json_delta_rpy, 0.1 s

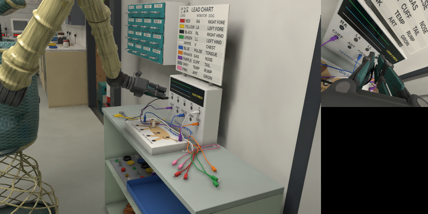R 718 -311 990, 92 -24 -31, -5 -86 51, 11. Base. Camera 55 -1498 1328, 47 84 -29, 88 -48 4

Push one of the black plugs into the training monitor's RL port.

{"arm": {"position": {"x": -6.1, "y": -11.5, "z": 0.4}, "rotation": {"roll": -1.9, "pitch": 0.1, "yaw": 0.2}, "grip": 0.00}}
